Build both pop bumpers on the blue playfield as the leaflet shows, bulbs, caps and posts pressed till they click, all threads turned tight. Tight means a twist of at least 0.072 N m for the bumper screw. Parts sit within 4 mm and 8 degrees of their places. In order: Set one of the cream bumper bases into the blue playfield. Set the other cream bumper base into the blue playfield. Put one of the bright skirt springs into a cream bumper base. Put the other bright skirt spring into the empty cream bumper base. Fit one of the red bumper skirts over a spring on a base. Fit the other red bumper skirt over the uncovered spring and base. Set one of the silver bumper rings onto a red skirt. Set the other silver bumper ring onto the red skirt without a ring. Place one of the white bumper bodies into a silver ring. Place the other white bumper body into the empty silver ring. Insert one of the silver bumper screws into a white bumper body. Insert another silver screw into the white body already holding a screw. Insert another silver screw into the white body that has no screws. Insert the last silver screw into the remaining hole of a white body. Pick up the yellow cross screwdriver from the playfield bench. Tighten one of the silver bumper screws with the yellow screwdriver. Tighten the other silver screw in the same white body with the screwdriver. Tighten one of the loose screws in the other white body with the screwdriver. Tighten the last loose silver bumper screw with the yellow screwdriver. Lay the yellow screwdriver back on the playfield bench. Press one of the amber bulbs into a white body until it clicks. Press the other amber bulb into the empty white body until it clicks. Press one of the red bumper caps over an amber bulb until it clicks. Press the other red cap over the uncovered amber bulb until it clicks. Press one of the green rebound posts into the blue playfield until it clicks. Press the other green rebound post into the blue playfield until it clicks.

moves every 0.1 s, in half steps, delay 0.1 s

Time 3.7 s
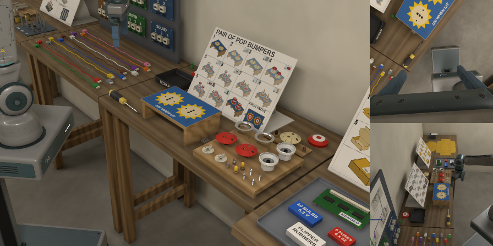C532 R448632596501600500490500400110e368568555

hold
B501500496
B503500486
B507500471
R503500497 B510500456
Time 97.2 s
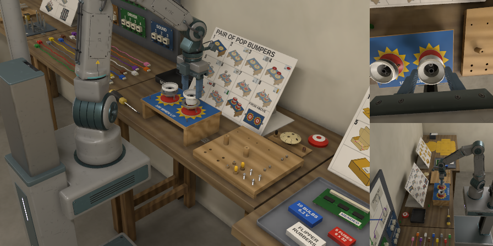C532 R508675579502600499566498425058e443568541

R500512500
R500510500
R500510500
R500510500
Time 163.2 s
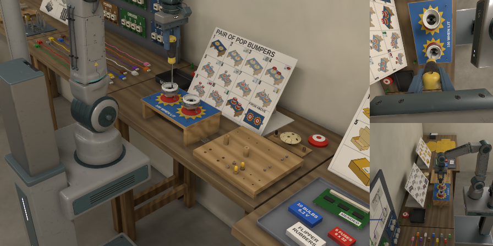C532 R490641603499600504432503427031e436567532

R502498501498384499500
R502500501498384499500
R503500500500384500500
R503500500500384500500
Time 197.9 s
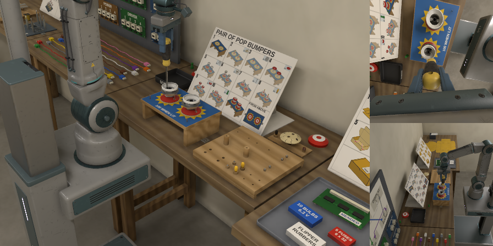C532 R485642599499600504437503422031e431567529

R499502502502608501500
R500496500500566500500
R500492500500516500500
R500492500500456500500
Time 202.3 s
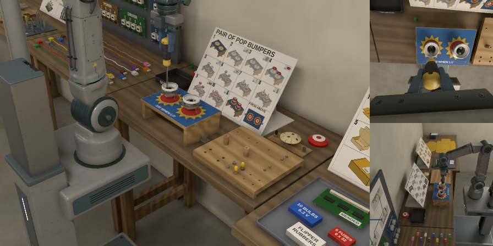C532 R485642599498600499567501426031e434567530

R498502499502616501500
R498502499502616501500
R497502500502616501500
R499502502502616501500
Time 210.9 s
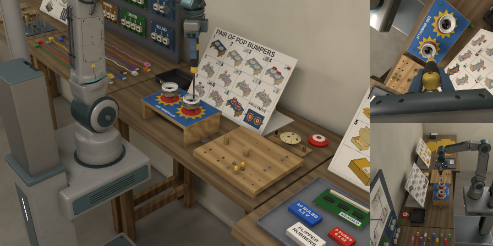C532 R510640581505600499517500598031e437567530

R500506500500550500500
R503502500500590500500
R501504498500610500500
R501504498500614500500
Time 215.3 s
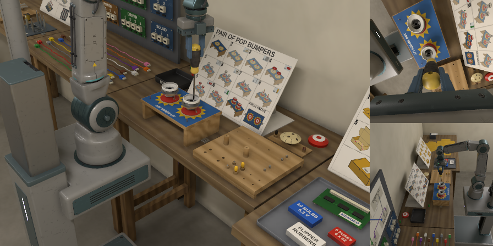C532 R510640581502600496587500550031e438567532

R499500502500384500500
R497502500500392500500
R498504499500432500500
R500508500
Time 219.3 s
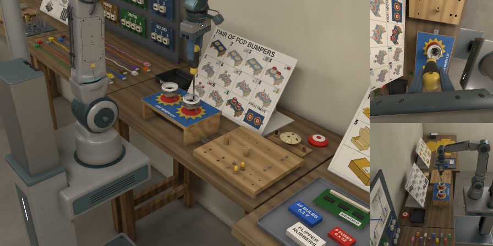C532 R510641581498600504451503413031e437567531

R503500500499384502500
R502500501497384500500
R502500501498386499500
R500498500500386500500
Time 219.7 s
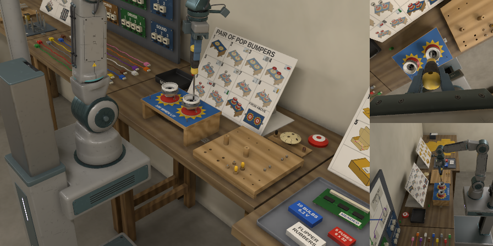C532 R510641581497600500535501406031e439567532

R500498500500384500500
R502500501500384500500
R499500502500384500500
R500500500500384500500
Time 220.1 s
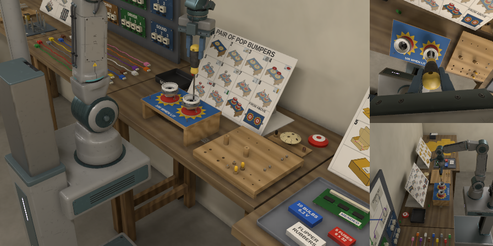C532 R510641581498600497594501466031e439567533

R500498500498384499500
R499498502498386499500
R499500502500386500500
R500502500500384500500
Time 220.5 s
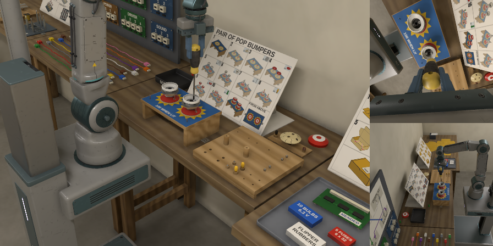C532 R510640581502600496587500550031e438567532

R500500500500384500500
R499500502500392500500
R500504500500432500500
R500510500
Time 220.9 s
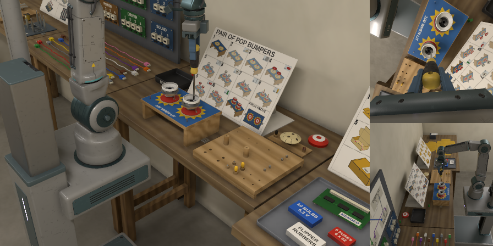C532 R510641581505600498520501598031e437567530

hold
hold
hold
R501504498500548500500
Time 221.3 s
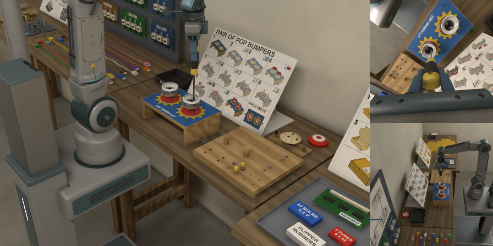C532 R510642581505600499509501600031e437567530

R501504498500596500500
R501504498500614500500
R501504498499618502500
R501504498499618502500
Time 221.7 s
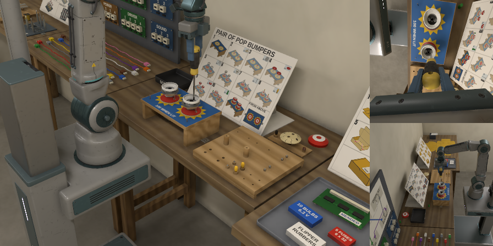C532 R510642581504600497569500573031e437567531

R500504497499618502500
R500504497500618500500
R500504497500618500500
R500504497499618502500
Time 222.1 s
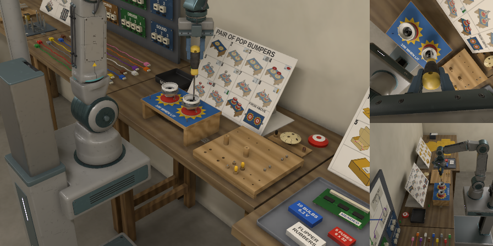C532 R510642581500600497600500494031e439567532

R500504497499618502500
R498504499500618500500
R498502499500618500500
R498504499502618501500
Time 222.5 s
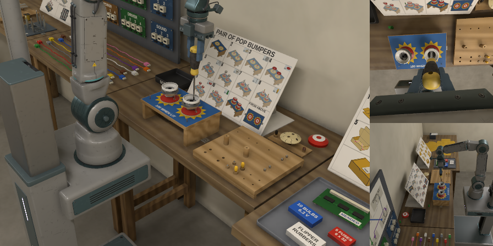C532 R510642581498600499560501420031e439567532

R498504499502618501500
R498504499502616501500
R499504502500616503500
R499504502500618503500
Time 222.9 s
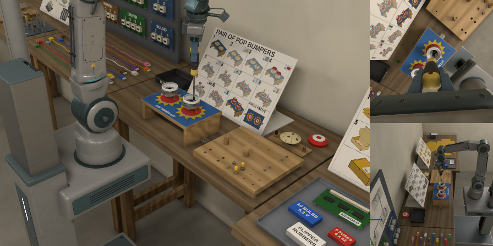C532 R510642580498600503488503401031e438567531

R499504502500618500500
R499504502500616500500
R500504500502616501500
R500504500502618501500
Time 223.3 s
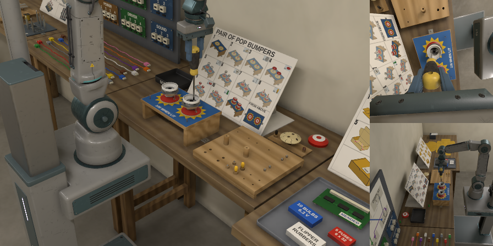C532 R510642581501600505411503454031e436567530

R500502500500610500500
R499498502500568500500
R500492500500518500500
R501492498500456500500
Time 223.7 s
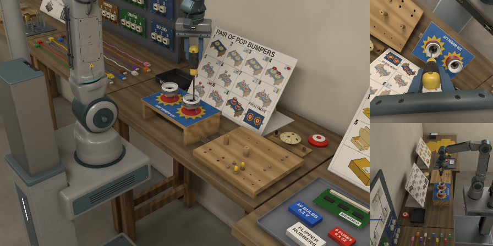C532 R510642581504600505401503515031e435567530

R501496498500408500500
R501500498500388500500
R500500500497386500500
R500500500498386499500
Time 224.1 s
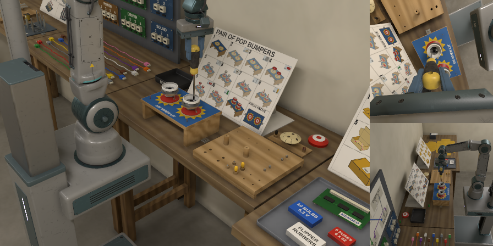C532 R510641580500600505413503451031e436567530

R501500498500384500500
R501498498500384500500
R502498501500384500500
R502500501498384499500
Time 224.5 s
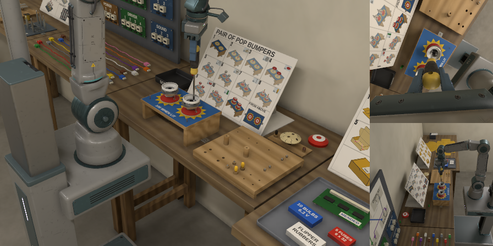C532 R510641580497600503481503402031e438567531

R501500498497384500500
R501500498499386502500
R502500501500386500500
R502498501500384500500
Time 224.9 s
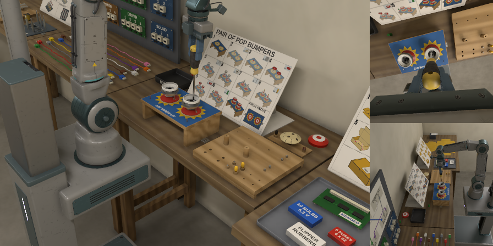C532 R510641580496600499563501422031e439567532

R499498502498384499500
R499500502498384499500
R500500500500384500500
R500498500500386500500
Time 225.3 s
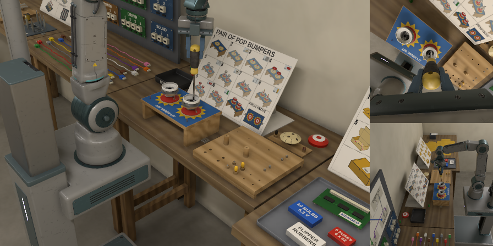C532 R510641581500600496600500498031e439567533

R502500501500386500500
R499500502500384500500
R499500502500384500500
R498500499500384500500
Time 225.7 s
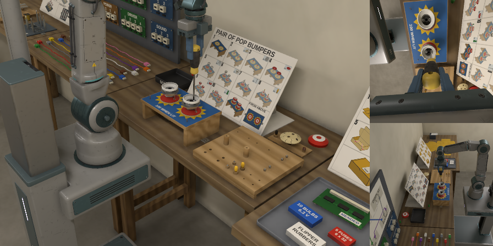C532 R510641581503600497566500575031e438567531

R498500499498392499500
R500504500498432499500
R500510500500476500500
hold
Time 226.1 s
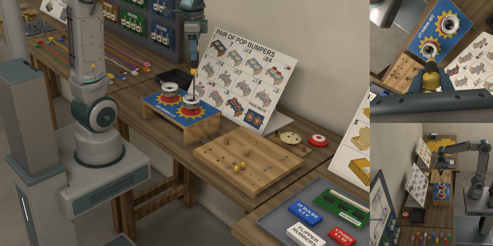C532 R510641581506600498509501600031e436567530

hold
R500508503502548501500
R500508503502596501500
R500508503502616501500
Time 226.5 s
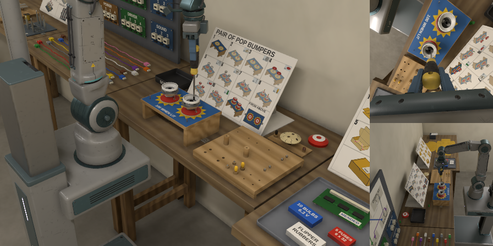C532 R510641581506600497532501595031e437567530

R502508501502618501500
R502508501502618501500
R502508501502618501500
R500508500503618500500
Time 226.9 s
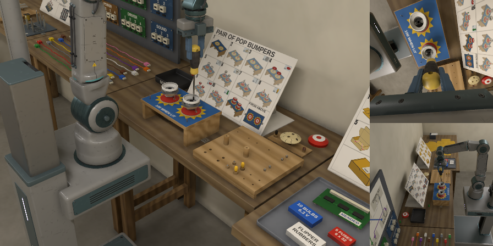C532 R510641581501600495593501537031e439567532

R500508500501618498500
R500508500501618498500
R502508501502620501500
R501508498502620501500
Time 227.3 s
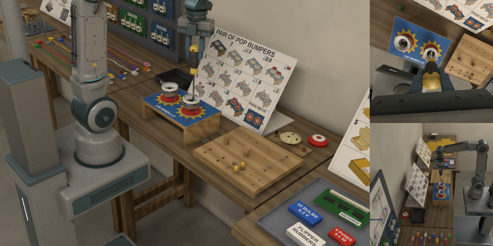C532 R510641581498600497588500453031e439567533

R500508500501618498500
R500508500500618500500
R500508500500618500500
R500508500500618500500
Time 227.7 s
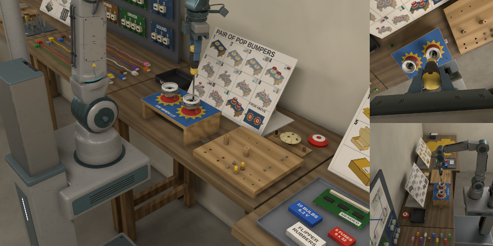C532 R510641581497600501521502402031e439567532

R498508499500618500500
R500508500500620500500
R500508500500620500500
R500508500499618502500
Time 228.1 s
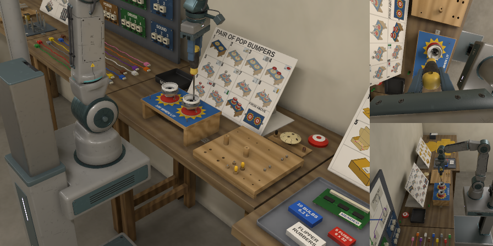C532 R510641581499600505439503421031e437567531

R500508500500618503500
R500508500502618501500
R499508502500610500500
R499502502499570502500
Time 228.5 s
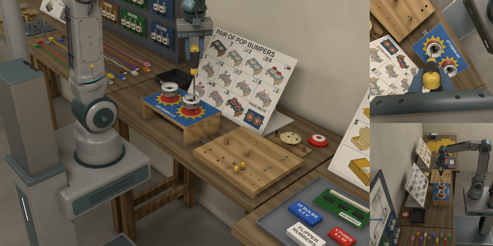C532 R510641581503600506401504485031e435567530

R500498500500520503500
R500496500500458503500
R498496499500410500500
R501498498498390499500
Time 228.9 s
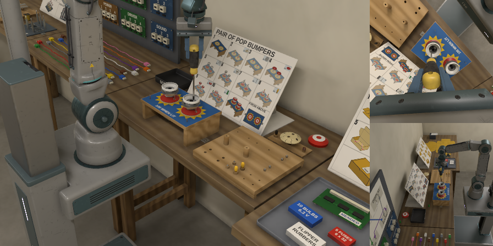C532 R509641581502600505400503491031e435567530

R501500498498386499500
R500500500500384500500
R500500500500384500500
R501500498499384502500
